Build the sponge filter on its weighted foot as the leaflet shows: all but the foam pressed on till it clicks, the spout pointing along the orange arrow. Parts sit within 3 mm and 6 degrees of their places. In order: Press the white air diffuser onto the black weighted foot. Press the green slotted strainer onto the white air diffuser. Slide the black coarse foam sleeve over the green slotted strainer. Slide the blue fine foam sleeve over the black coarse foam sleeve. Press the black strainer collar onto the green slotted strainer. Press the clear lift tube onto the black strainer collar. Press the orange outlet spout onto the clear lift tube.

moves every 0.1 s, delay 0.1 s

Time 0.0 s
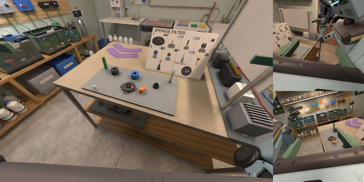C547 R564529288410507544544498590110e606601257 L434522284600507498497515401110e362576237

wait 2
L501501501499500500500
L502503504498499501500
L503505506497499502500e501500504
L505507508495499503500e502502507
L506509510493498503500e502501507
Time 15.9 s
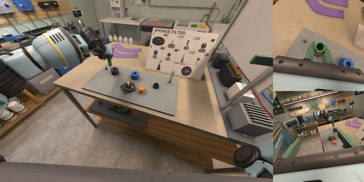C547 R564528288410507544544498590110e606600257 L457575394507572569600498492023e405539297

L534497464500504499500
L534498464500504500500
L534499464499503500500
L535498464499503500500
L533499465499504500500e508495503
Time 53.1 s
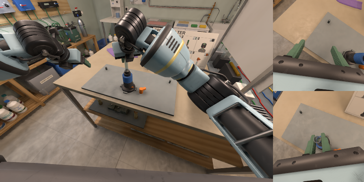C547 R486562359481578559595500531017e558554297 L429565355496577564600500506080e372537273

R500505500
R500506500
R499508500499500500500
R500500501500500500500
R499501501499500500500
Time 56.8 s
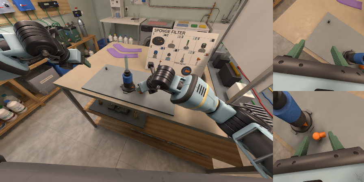C547 R510600346472580553589500546058e591579284 L429565355496577564600500506080e372537273

R497515506
R498511504500500500500
R499506502
hold
hold
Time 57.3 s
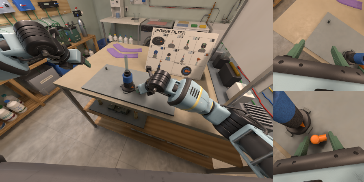C547 R508606349472580553589500546058e589582283 L429565355496577564600500506080e372537273

R500500500500500500460
R500500500500500500460
R500500500500500500460
R500500500500500500460
R500500500500500500490
R500500500500500500490
R500500500500500500490
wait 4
R500490500
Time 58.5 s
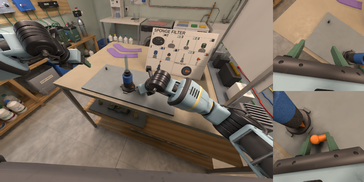C547 R508606349472580553589500546042e589582283 L429565355496577564600500506080e372537273

R500479500500501500500
R501466500500506500500
R501457501500510500500
R501454501500514500500
R502454501500517500500
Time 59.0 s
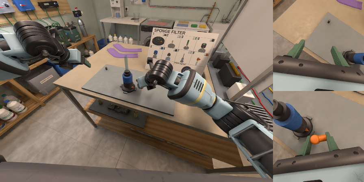C547 R509592349476580555592501539042e587576287 L429565355496577564600500506080e372537273

R503454501500518500500e485466516
R503453501500518500500e490452516
R502453500499518500500e491443514
R500454501499518500500e488440510
R493456503500518500500e480440506
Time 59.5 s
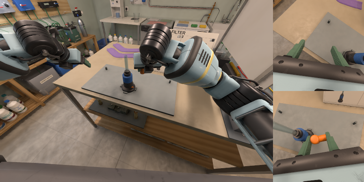C547 R510566349496580560600501506042e580554295 L429565355496577564600500506080e372537273

R485459506500517500500e472439501
R475468510500517500500e460444498
R468476513501517500500e448459494
R466486514501512500500e445479494
R468494513501507500500e454491492
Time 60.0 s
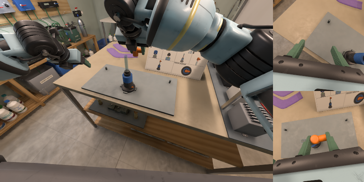C547 R500547354516580557596500473042e560524296 L429565355496577563600500506080e372537273

R478505509
R488510505
R496508502
hold
hold
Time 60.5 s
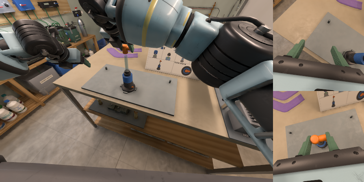C547 R490548358520580557594500466042e546522293 L429565355496577564600500506080e372536273

hold
R500501500
R500502500
R500503500
R500504500
R500505500
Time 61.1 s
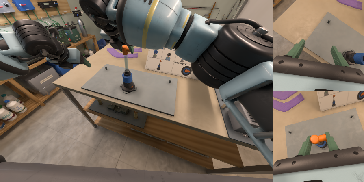C547 R490549358520580557594500467042e546523294 L429565355496577564600500506080e372536273

R500505500
R500505500
R500505500
R500504500
R500504500
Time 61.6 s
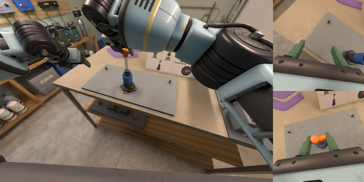C547 R490552358520580557594500467042e547524294 L429565355496577564600500506080e372536273

R500505500
R500505500
R500505500
R500505500
R500506500
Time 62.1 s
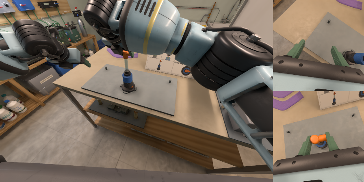C547 R490554358520580557594500467042e547526295 L429565355496577564600500506080e372537273

R500508501499500500500
R500500501499500500500
hold
hold
hold
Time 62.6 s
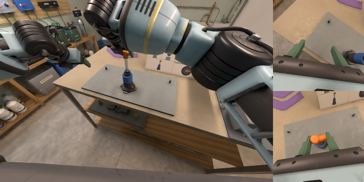C547 R490554358520580557594501467042e547526294 L429565355496577563600500506080e372536272

hold
hold
hold
R500499500
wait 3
R500500500
R500500500500500500523
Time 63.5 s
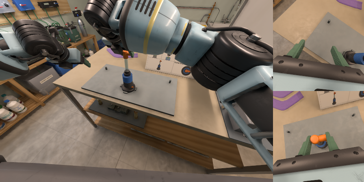C547 R490554358520580557594501467042e547526294 L429565355496577564600500506080e372536273

hold
hold
R500501500
hold
hold
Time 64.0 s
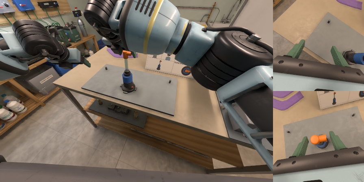C547 R490554358520580557594501467065e547526294 L429565355496577564600500506080e372536273

hold
R497498490
R495494480
R497485470e508481497
R504478466e515465493
R518473471e526459490
